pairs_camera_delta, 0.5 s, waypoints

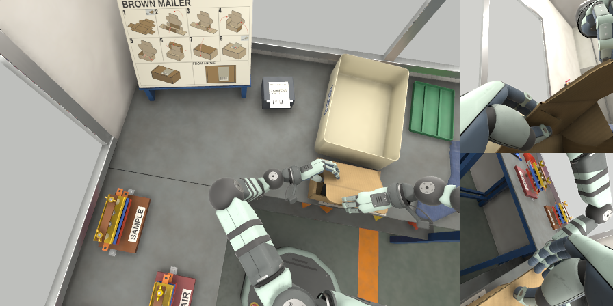R 369 156 815, -13 21 97, -97 17 -17, 31, tips 12 17 105, 18 61 105, 3 60 106, -11 61 102. L 346 81 905, 91 36 22, -42 78 46, 4, tips 10 -30 104, 18 -46 104, 4 -49 103, -10 -49 102. Base. Camera 1827, 0 -33 -94

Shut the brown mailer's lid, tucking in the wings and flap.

R: position x=+1 y=+6 z=+58 rotation rx=+9.5 ry=+1.4 rz=-0.4 grip=-1 thumb thumb_x=+1 thumb_y=+1 thumb_z=+0 index index_x=+0 index_y=+0 index_z=+0 middle middle_x=+0 middle_y=+1 middle_z=+0 ring ring_x=+0 ring_y=+0 ring_z=+0 | L: position x=+0 y=-1 z=-1 rotation rx=+0.0 ry=+0.2 rz=+0.1 grip=-4 thumb thumb_x=+4 thumb_y=-22 thumb_z=-9 index index_x=-1 index_y=+7 index_z=-2 middle middle_x=+0 middle_y=+2 middle_z=+0 ring ring_x=+0 ring_y=+2 ring_z=-1 | base forward=+0 left=+0 turn_left=+0.0
